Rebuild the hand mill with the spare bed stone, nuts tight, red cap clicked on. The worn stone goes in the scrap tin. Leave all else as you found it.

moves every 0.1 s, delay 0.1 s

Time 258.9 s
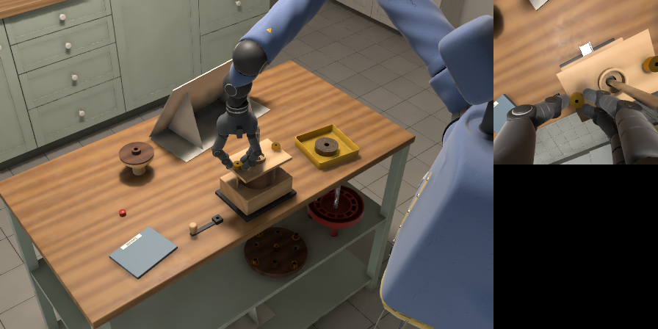C540 R496773580500600500598500520020t500478676i515521678m485521678e574634637

R501499500500537500500e499512509
R501499500500548500500t500512496i500491497m500494498
R501499500500550500500i500491497m500494498e499514511
R502499499500550500500t500513495
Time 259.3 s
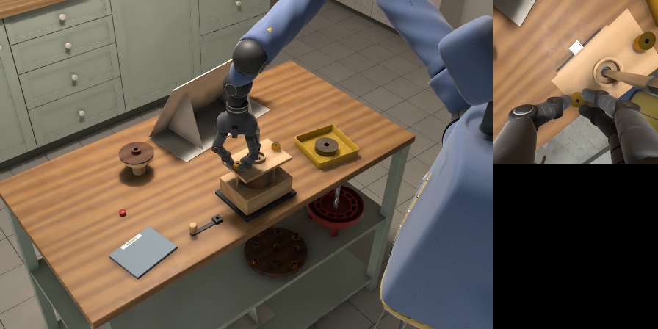C540 R496773580500600500598500478013t500481675i515518677m485516676e575638640

R502499499500549500500t500512495i500492497m500494498e499513509
R502500499499548500500t500510497i500493498m500496499
R503500499499548500500t500509497i500494498e499513508
R503499498500548499500t500508497i500495498m500497499
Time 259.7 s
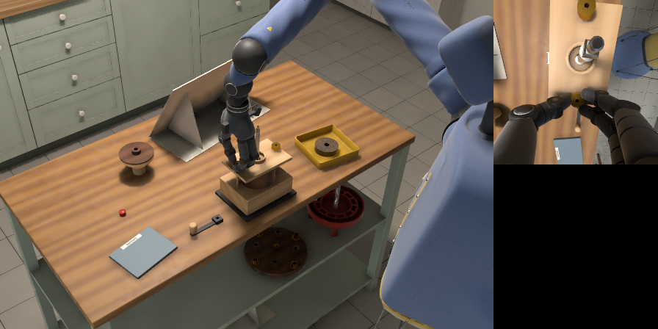C540 R496773580499600500565501424014t500481676i515518677m485516677e575643644

R502500498500547499500t500507497i500496498m500498499
R502500498500547500500t500506498i500497499e498514508
R503499498500548500500
R503500497500546500500e499512507
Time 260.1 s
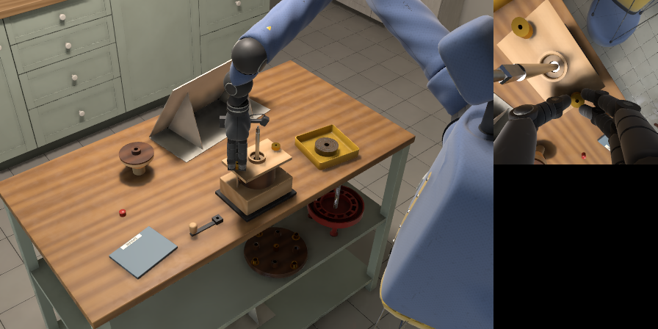C540 R496773581500600500490500400014t500481676i515518677m485517677e574647647

R502500497500532500500t500502499i500498499m500499499
R501499497500514500500t500499500i500501500m500501500
R501500497500488500500t500498500i500502500m500502500
R500499497500465500500t500498500i500503500m500502500e500495497
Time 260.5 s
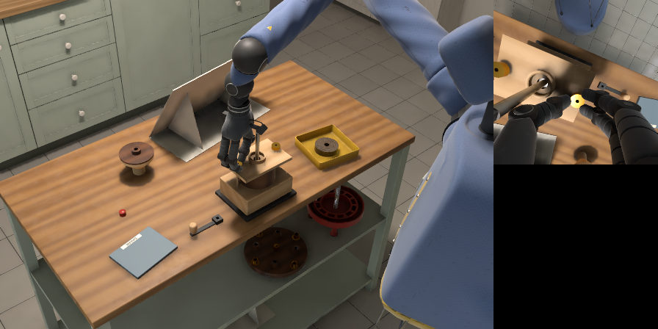C540 R497773581500600500446500416016t500480676i515519677m485518677e574650649

R499499498500455500500i500502500
R499499499500453500500e501491494
R500499499500452499500
R500498498501452500500
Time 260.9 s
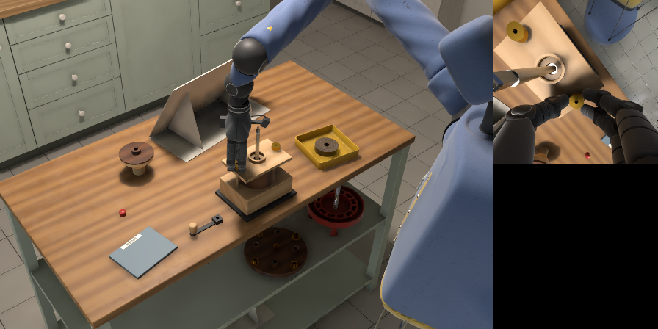C540 R496773580500600500503500400021t500477676i515521677m485520677e574647646

R499498498500453500500e500490494
R500499498500453500500
R500498498500452500500
R500499498501451500500e500490492
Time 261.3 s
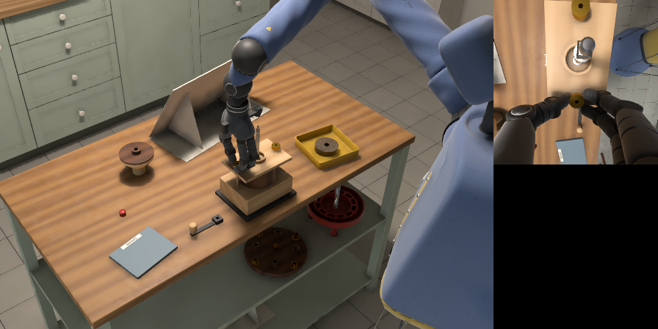C540 R496773580500600500561500421021t500477676i515521677m485520677e574642643

R500499498501451500500t500499500i500498501m500499501
R500498497500451500500t500504499i500498500e501488491
R500498497500452500500t500511497i500493498m500494499
R501498498500466500500t500519493i500488495m500488495
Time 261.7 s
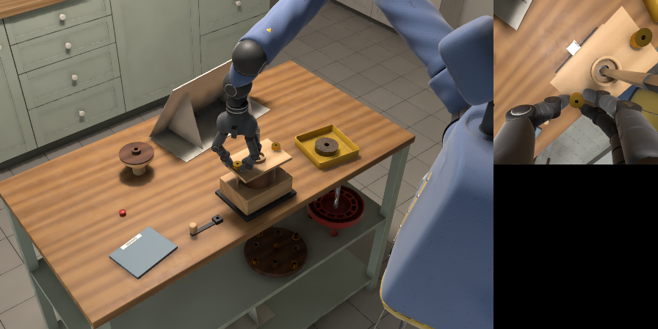C540 R496773580500600500600500491020t500477676i515520678m485519677e574637639

R501499499500486500500t500518492i500485494m500487494
R501499499500513501500t500517493i500485495m500489496
R501498499500537501500t500515494i500488496m500490497e500510509
R501498500500548500500
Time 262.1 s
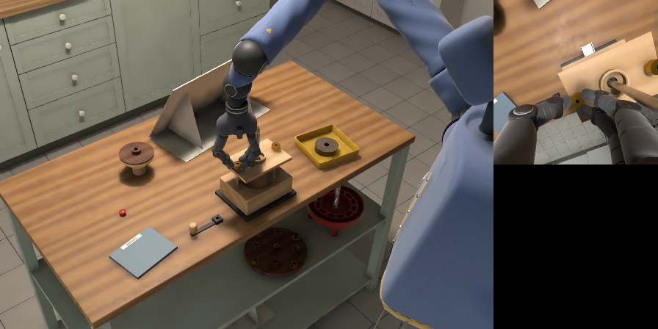C540 R496773580500600500598500520013t500482675i515518677m485516676e575636638

R502499499500550500500t500513495i500490497m500492497e498514510
R502499499500550500500t500512495i500491497
R502499499499549500500t500511496i500492498m500494498e499513509
R502499499499548500500t500510496i500493498m500495498
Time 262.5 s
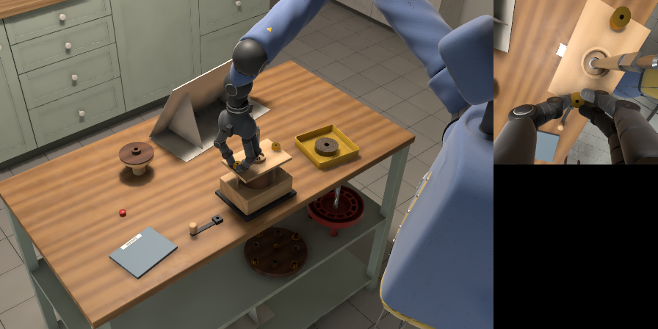C540 R496773580500600500583501444014t500481675i515518677m485516677e574641642

R502499499500548500500
R502499498500548500500t500509497i500494498m500496499e498514507
R502499498500548500500i500495498
R502499498500548500500t500508497e499513508
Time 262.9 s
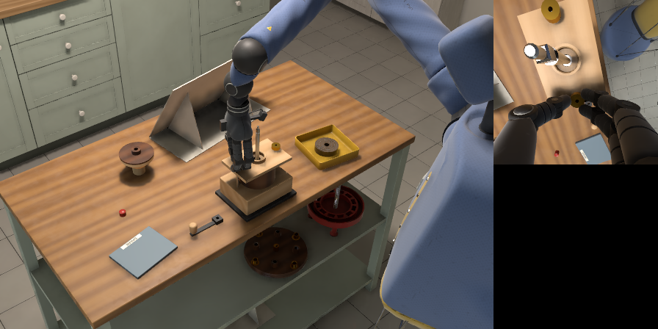C540 R496773581499600500526500403014t500481676i515518677m485517677e574645646

R502499498499548500500i500496499m500497499
R502499497499546500500t500506498i500497499m500498499e499512507
R502499497500533500500t500502500i500499500m500499500
R502499497500515500500t500499500i500501500m500501500
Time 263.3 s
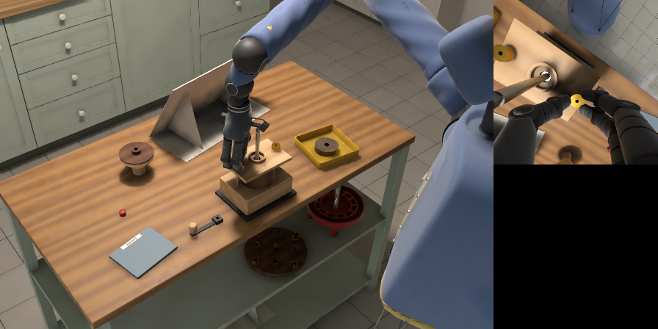C540 R497773581499600500457500410015t500480676i515518677m485517677e574650649

R501499497500488499500t500498500i500502500m500502500
R500499498500465499500t500497500i500503500m500503500e500494496
R499499498500454500500i500502500
R500499499500452500500e501491495
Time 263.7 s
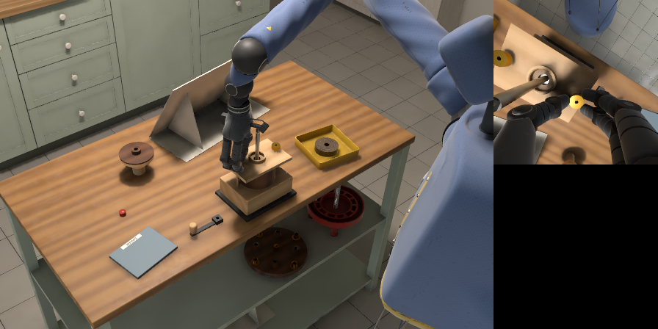C540 R497773580500600500468500405020t500477676i515520677m485519678e574649648

R500499499500453500500
R499498499501453500500
R499499498501452500500m500501500e500490493
R499499498500452500500i500501500m500502500
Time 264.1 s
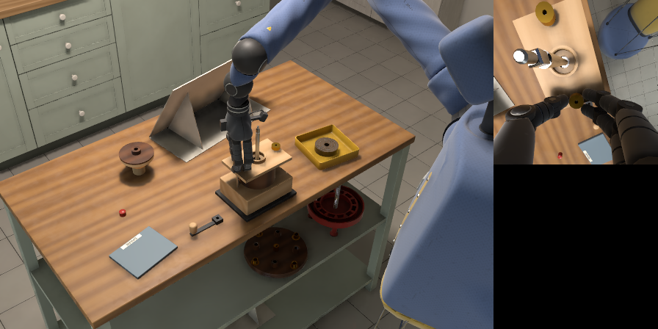C540 R496773580500600500538500407022t500476676i515521677m485521678e574645645

R500498498500453500500t500499500i500502500m500502500e501490494
R500498498500452500500
R501499498500451500500t500503500i500497500m500497500e501489492
R500499498500450500500t500505499i500497500
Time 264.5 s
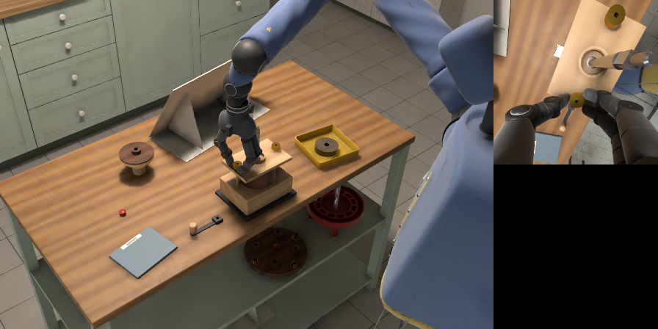C540 R496773580500600500590500456024t500475676i515523677m485522678e574640642

R500498497501452501500t500502500i500498500m500498500
R501499498501469501500t500504498i500498499m500498499
R501498498500489500500t500511496i500492497m500492497
Rt500516494i500488496m500488496
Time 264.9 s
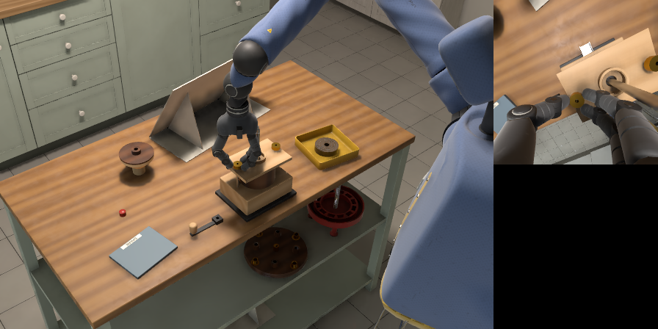C540 R496773580500600501598500518019t500478676i515520678m485520677e575635638

Rt500515494
R501498499500500500500t500517493i500488496m500490496
R501498499500497500500t500515494i500489496m500491497
hold
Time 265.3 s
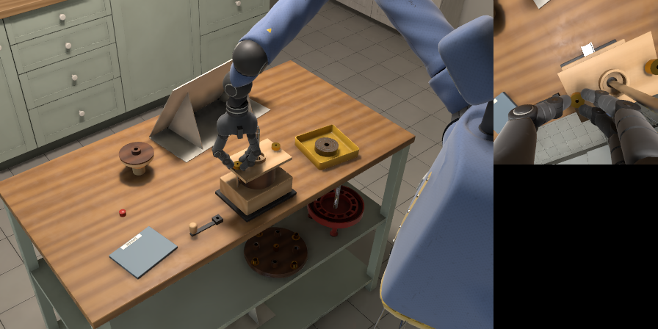C540 R496773580500600500598500520014t500481675i515518677m485516676e575635638

R500498499500515500500t500514495i500490497e499503502
R500499499500537500500t500512496i500491498m500493498
R501499499500548500500i500492498e499513510
R501499500500550500500t500509497i500493498m500494498
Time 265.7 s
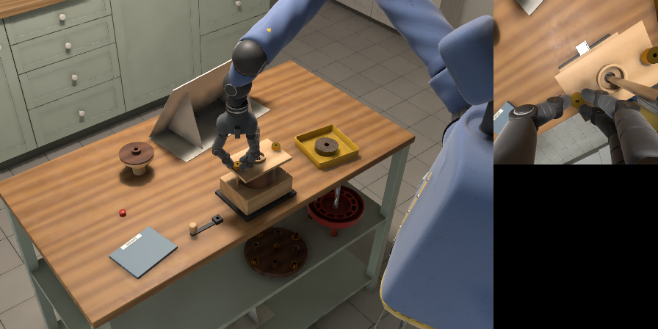C540 R496773580500600500600500496014t500481676i515518677m485516677e575637639

R501499499500549500500t500507497i500495498m500496498e499514510
R502499499500548500500t500506498i500497499m500497499
R502499499500548500500t500504498i500498499m500498499e499513508
R502499499500548500500
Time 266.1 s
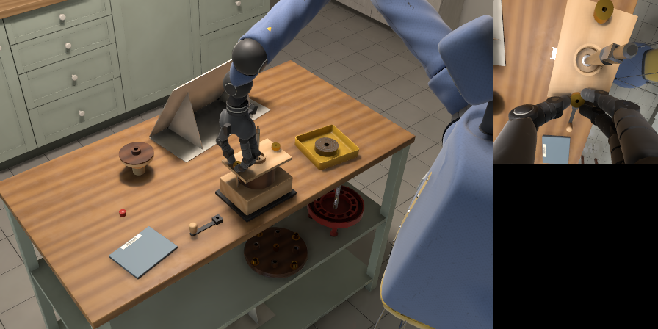C540 R496773580500600500571500430015t500480676i515518677m485517677e575642643

R502499498500547500500e498513508
R502499498500547500500t500507498i500496499m500497499
R502499498500547500500t500510496i500494498m500495498e498512507
R502499498500547500500t500511496m500494498
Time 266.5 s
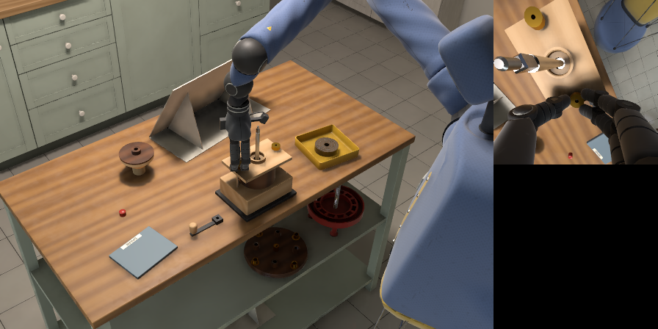C540 R496773580500600500508500400015t500479676i515518677m485517677e574647647

R502499497500546500500t500508497i500496498m500496498e499512506
R501499498500533500500t500503499i500498499m500498499
R501499498500514500500t500499500i500501500m500501500
R500499497500487500500t500497500i500502500m500502500
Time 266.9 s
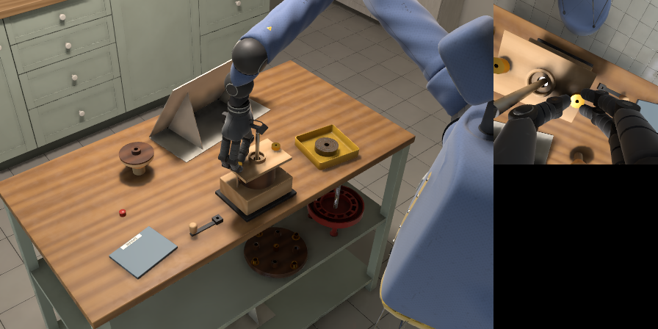C540 R497773581500600500448500415015t500480676i515518677m485517677e574651649

R500499498500465500500t500497500i500503500m500503500e500493496
R500499498500454500500i500502500m500502500
R500499499500452500500
R499499499500453500500e500491494
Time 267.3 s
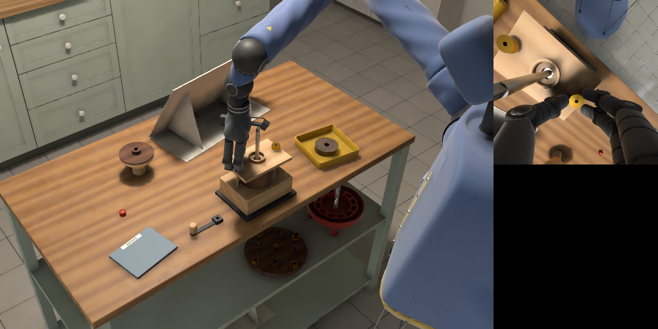C540 R497773580500600500485500401021t500477676i515521677m485520677e574648647

R499498499501453500500
R500498498501452500500i500501500m500501500
R500499498501452500500t500499501i500502501m500502501e500492493
R500499498500453500500m500503501
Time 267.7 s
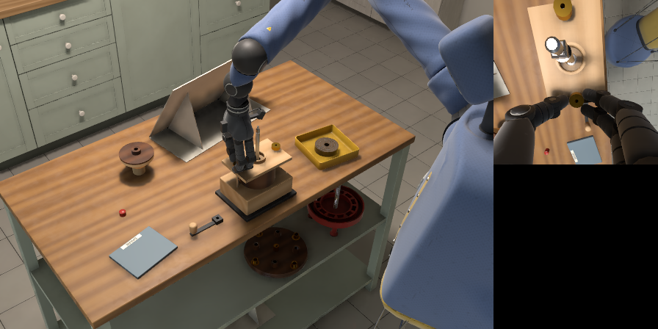C540 R496773580500600500554500416022t500476676i515521677m485520677e574644644

R500498498500452500500m500502501e501489492
R500499498500451500500t500504500i500497501m500497501
R500498497500450500500t500506498i500497499m500497499
R500498497501452500500t500503500i500497500m500497500e500489491
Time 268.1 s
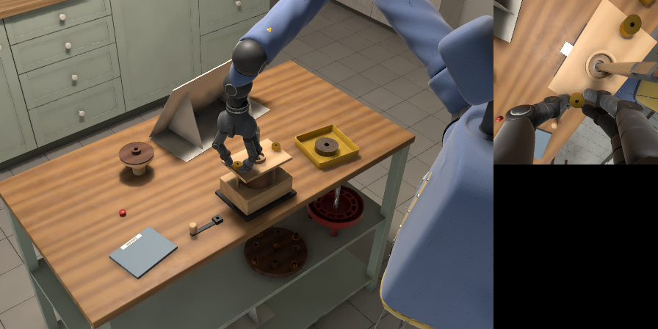C540 R496773580500600500596500473023t500476677i515522678m485522678e574639641

R501498498501467500500t500506498i500496498m500496499
R501499498500486500500t500511496i500490497m500492498
R500499499500513500500t500515494i500488496m500490496
R500499500500536500500t500511496i500490497m500494498e500510509
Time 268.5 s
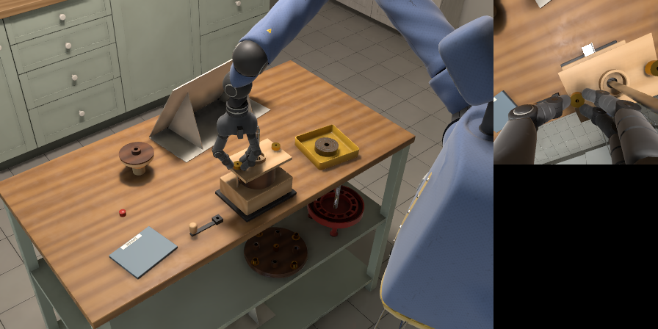C540 R496773580500600500598500522016t500480676i515520678m485517677e574635638

R501499500500548501500t500510497i500492498
R501499500500550501500t500507498i500493498m500496499e500514511
R501499499500549500500t500506498i500495499m500497499
R502499499500548500500t500505498i500496499m500498499e498513509
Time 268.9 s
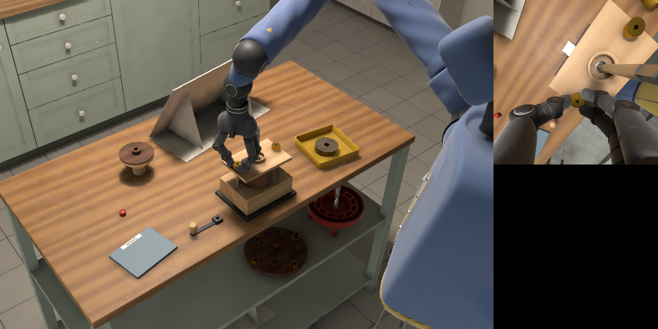C540 R496773580499600500592501460014t500481676i515518678m485517677e575640641

R502499499499548500500t500503499i500498500m500499500
R502499499499548500500t500502499m500501500e499513508
R502499498500548500500i500499499
R502499498500547500500t500502499i500499499
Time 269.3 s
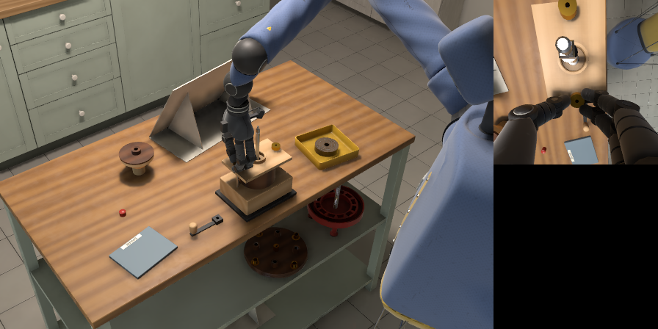C540 R496773581500600500542500409016t500480676i515518678m485517677e575644645

R501500498500547500500e498513507
R502499498500548500500t500506498i500498499m500497499
R501499497500546500500i500497499e499511507
R501499498500532500500t500502500i500499500m500499500
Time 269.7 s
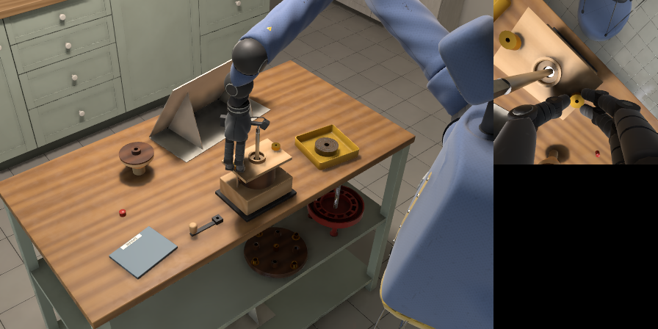C540 R497773580500600500472500404017t500479676i515518677m485518677e574649648

R501499498500514500500t500499500i500501500m500501500
R500499498500488500500t500497500i500503500m500503500
R500499498500465500500t500497500i500504500m500503500e501494497
R499499498500454500500i500503500
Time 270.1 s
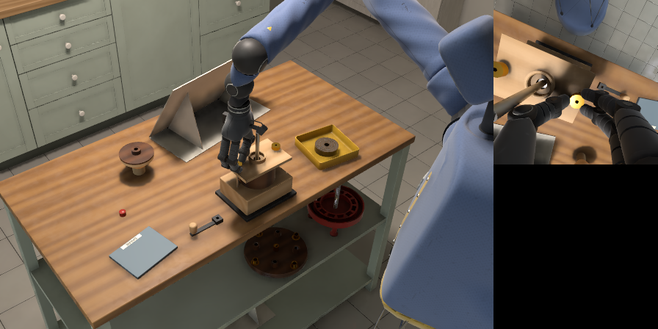C540 R497773580500600500453500412019t500478676i515519677m485519677e574651649

R499498499501452500500e500491494
R500499499500452500500
R500499499500453500500e501490494
R500498499501453500500i500501500m500501500
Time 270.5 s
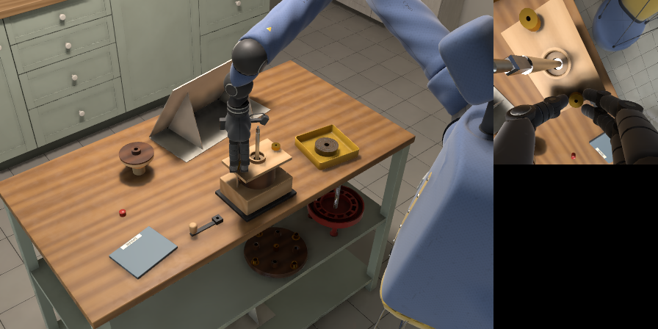C540 R496773580500600500521500402023t500476676i515522677m485521677e574646646

R500498498501452500500m500502500
R500499497500452500500t500499500e500492493
R499498498500452500500
R500498498501451500500t500504500i500497501m500497501e500489492
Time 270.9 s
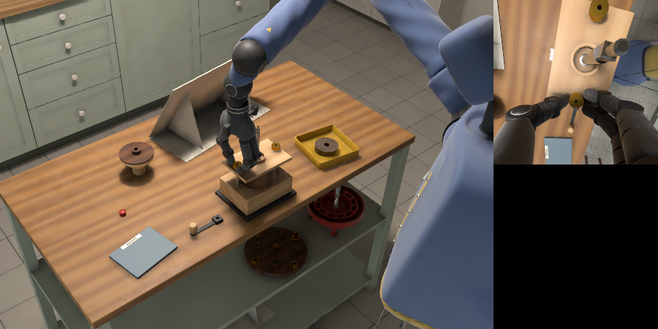C540 R496773580500600500580500440024t500476676i515523677m485523677e574641643

R501499498501450500500t500503499i500499500m500499500
R501499498500452500500t500502500i500499500m500499500e500490492
R500499498500467500500t500504499i500497499m500497499
R500498498500486500500t500512496i500491497m500491497
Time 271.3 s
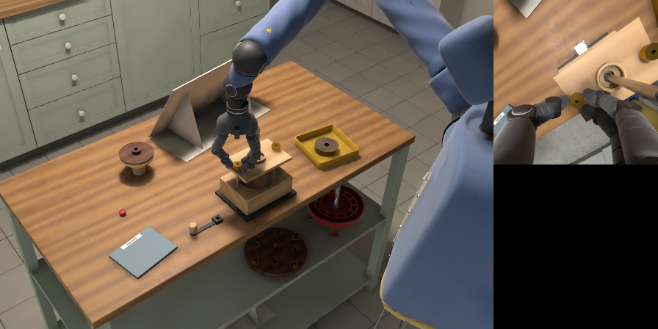C540 R496773580500600500600500510021t500478676i515521678m485521678e574636638

R501498499500513500500t500519492i500485495m500485495
R501499500500537500500e500512509
R501498500500548500500t500514494i500489496m500491497
R501498499500550500500i500490497e499514510
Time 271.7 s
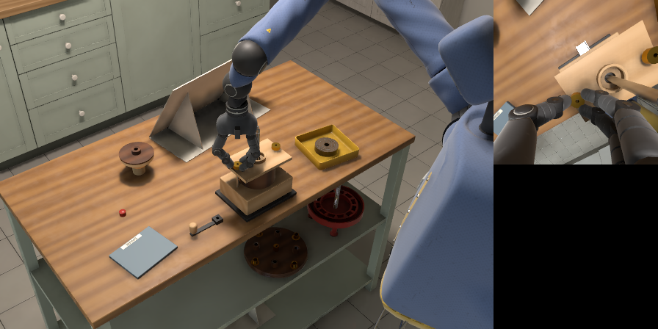C540 R496773580500600500600500496013t500481675i515518677m485516676e574637639

R501499499500549500500t500513495i500491497m500493498
R502498499500548500500t500512496i500492498e499513510
R502499499500548500500t500511496m500494498
R502499498500548500500t500511496i500493498e499512508
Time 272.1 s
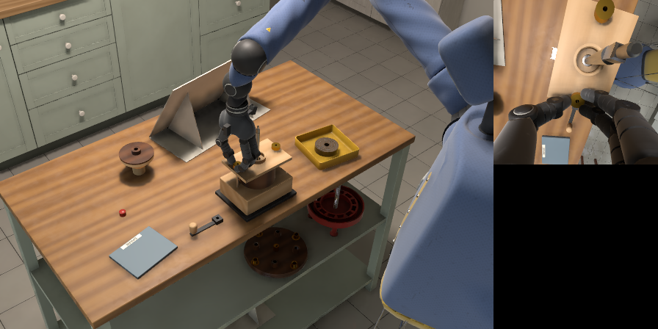C540 R496773580500600500578500437014t500481675i515518677m485516677e574642643

R502499498500548500500t500508497i500495498m500496499
R502499498500547500500t500507498i500496499m500498500e499513507
R502499498500547500500t500506498i500497499
R502499498500548500500t500506498i500498499m500499499e499512507
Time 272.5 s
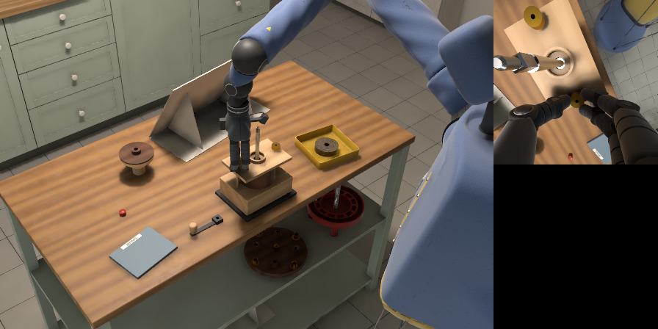C540 R496773581500600500508500400014t500480676i515518677m485517677e574647647

R502499497500546500500t500504499i500499500m500499500
R501499497500532500500t500501500i500499500
R501499497500516500500t500499500i500501500m500501500
R501499497500506500500t500498500i500502500m500502500
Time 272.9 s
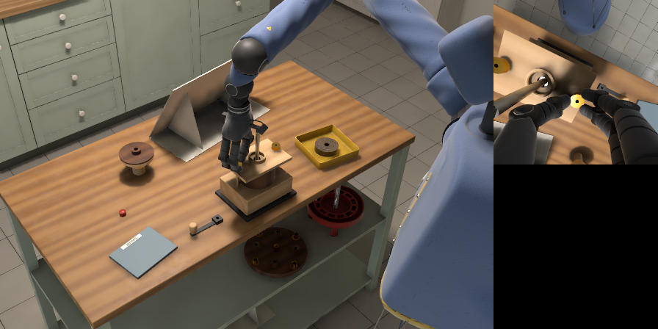C540 R497773581500600500448500415016t500480676i515518678m485518678e574651649

Rt500497500i500503500m500503500
Ri500503500
R500499499m500502500
Rm500502500
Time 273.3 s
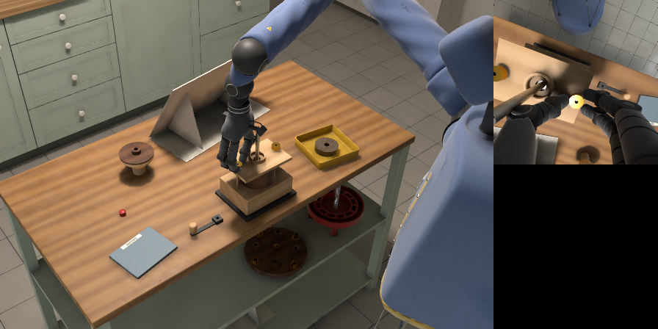C540 R497773580500600500443500418022t500476677i515521678m485520678e574652649

Ri500501500m500502500
R500499499500491500500t500499500i500501500m500502500
R500499499500472500500i500501500e501494497
R500499499500458500500
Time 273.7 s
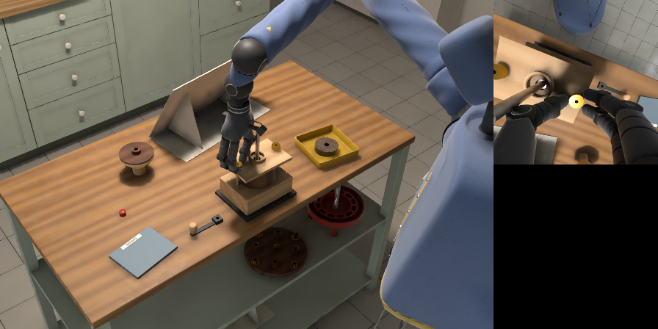C540 R497773580500600500448500415024t500476677i515522678m485522678e574652649

R500498498500453500500i500501500e501490495
R500499498501453500500
R499498498501453500500
R500499499500452500500e501491494
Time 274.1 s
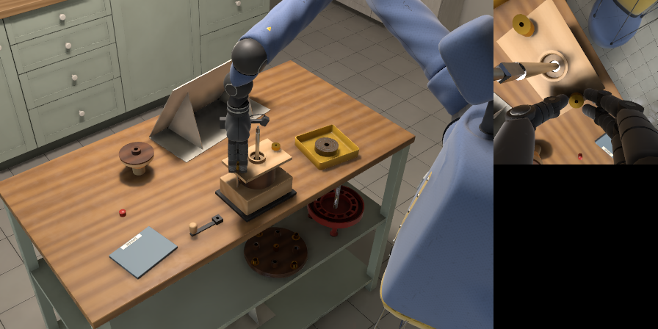C540 R496773580500600500512500401025t500475677i515523678m485523678e574647646

R500498499500452500500
R500498498500453500500
R499498497500452500500e500490493
R500499498501451500500
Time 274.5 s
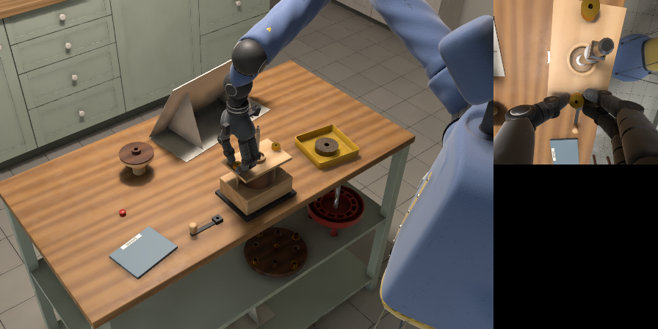C540 R496773580500600500574500433025t500475677i515523678m485523678e574642643

R500499498501451500500t500501500e501489492
R500499498500451500500t500506498i500496499m500496499
R500498497500458500500t500502500i500499500m500499500e501491494
R501499498500475500500t500508498i500494499m500495499
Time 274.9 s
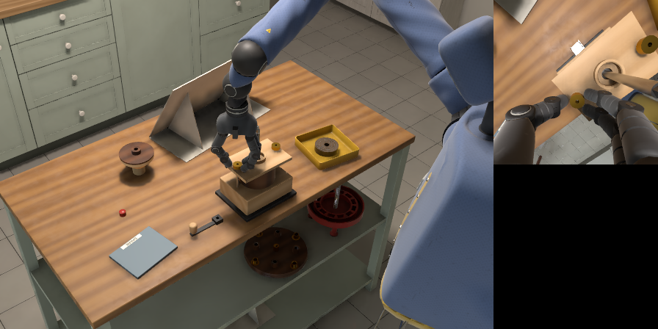C540 R496773580500600500600500501023t500477676i515523678m485522678e574637639

R501498499500499500500t500514495i500489497m500490497
R501499500500526501500t500519492i500485495m500485495
R501499500500544501500m500489496e500512510
R501499500500550500500t500516493
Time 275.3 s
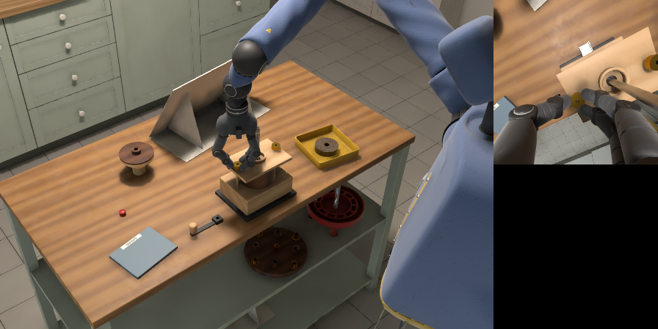C540 R496773580500600500599500514014t500481675i515518677m485517676e574637639

R501499499500550500500t500514495i500491497m500491498e498514509
R502499499500549500500t500513495m500492498
R502499499500548500500t500512496i500492498m500493498e499513509
R502499499500548500500t500511496i500493498m500494498
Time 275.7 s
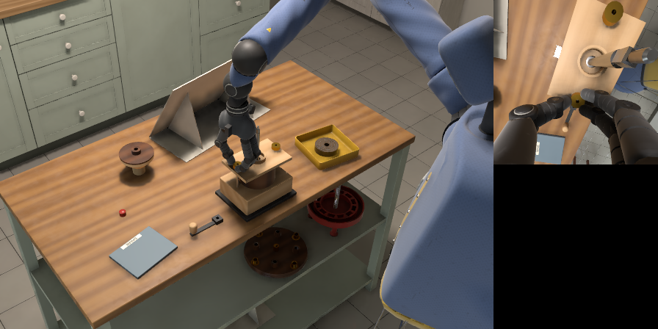C540 R496773580500600500577500437013t500481676i515518677m485516677e574642643

R502499498500548500500t500509497i500495499m500496499e499513508
R502499498499547500500t500507497i500497499m500497499
R502499498499547500500t500506498i500498499m500498499e499513508
R502499498500548500500t500505498i500499499m500499499
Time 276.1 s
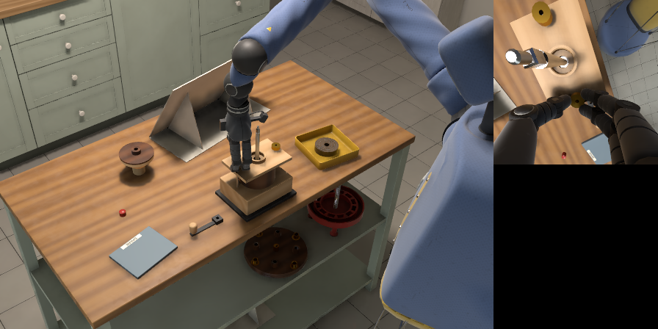C540 R496773581500600500517500401014t500481676i515518677m485517677e574647647

R502499497500548500500m500499500e497512505
R501499497500540500500t500502499i500499500m500499500
R501499497500523500500t500501500
R500499497500501500500t500499500i500501500m500501500
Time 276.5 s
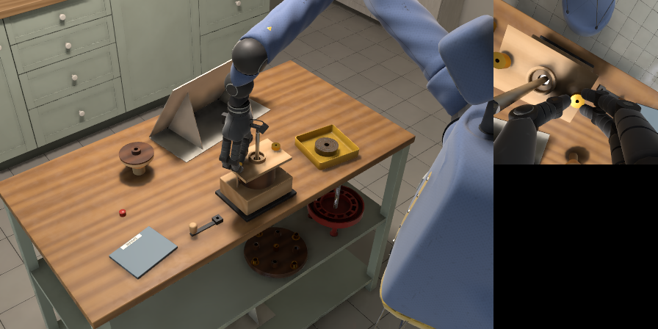C540 R497773581500600500451500413015t500480676i515519677m485518677e574651649

R500499498500475500500t500498500i500503500m500503500e500496497
R500499498500458500500t500498500
R499499498500453500500t500498500e500492495
R499499499501452500500
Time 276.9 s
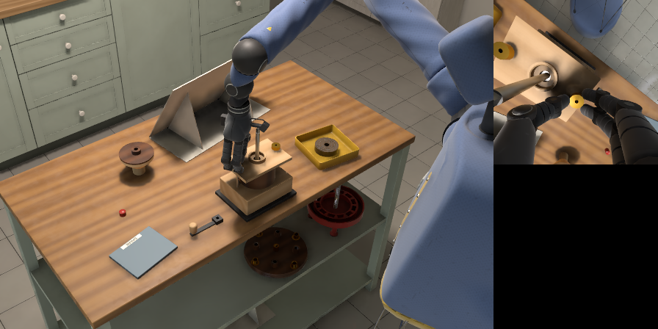C540 R497773580500600500476500403021t500477676i515521677m485520677e574649648

R499498499501452500500e500491494
R500499499500453500500m500501500
R500498498500453500500t500499500i500501500m500502500e501490494
R500499498501453500500
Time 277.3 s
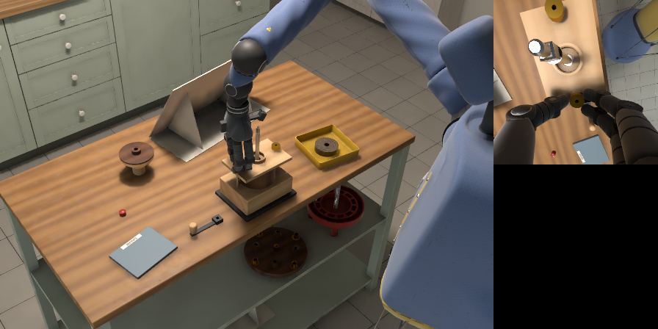C540 R496773580500600500546500411022t500476676i515521677m485521677e574645645

R500498497501452500500e500490492
R500499498500451500500i500501500
R500498498500450500500e501490493
R500498498500450500500t500506498i500497499m500497499
